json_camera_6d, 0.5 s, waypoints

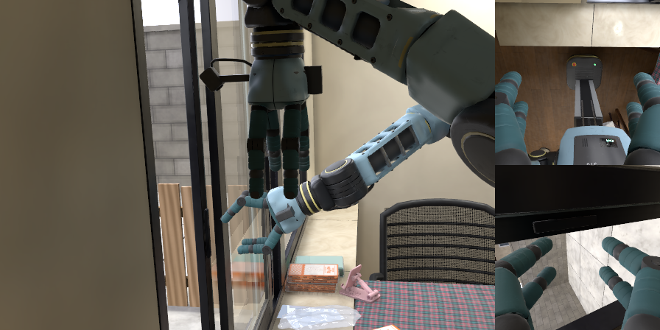R -17 123 1045, -87 42 28, 46 88 10, 50, tips 19 -33 131, 19 33 131, -19 33 131, -19 -33 131. L 41 9 648, 5 98 21, 20 -21 96, 112, tips 19 66 131, 19 -66 131, -19 -66 131, -19 66 131. Camera 1574, -5 -98 -21
{"right": {"position": [-0.017, 0.123, 1.045], "rotation": [0.203, -0.212, 0.956, 0.458, 0.883, 0.099], "gripper": 0.050, "thumb": [0.019, -0.033, 0.131], "index": [0.019, 0.033, 0.131], "middle": [-0.019, 0.033, 0.131], "ring": [-0.019, -0.033, 0.131]}, "left": {"position": [0.041, 0.009, 0.648], "rotation": [-0.978, 0.004, 0.209, 0.203, -0.213, 0.956], "gripper": 0.112, "thumb": [0.019, 0.066, 0.131], "index": [0.019, -0.066, 0.131], "middle": [-0.019, -0.066, 0.131], "ring": [-0.019, 0.066, 0.131]}}

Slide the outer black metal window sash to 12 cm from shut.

{"right": {"position": [-0.056, 0.144, 1.075], "rotation": [0.202, -0.212, 0.956, 0.457, 0.884, 0.099], "gripper": 0.050, "thumb": [0.019, -0.033, 0.131], "index": [0.019, 0.035, 0.131], "middle": [-0.019, 0.035, 0.131], "ring": [-0.019, -0.035, 0.131]}, "left": {"position": [0.040, 0.009, 0.649], "rotation": [-0.978, 0.004, 0.209, 0.203, -0.213, 0.956], "gripper": 0.112, "thumb": [0.019, 0.066, 0.131], "index": [0.019, -0.066, 0.131], "middle": [-0.019, -0.066, 0.131], "ring": [-0.019, 0.066, 0.131]}}
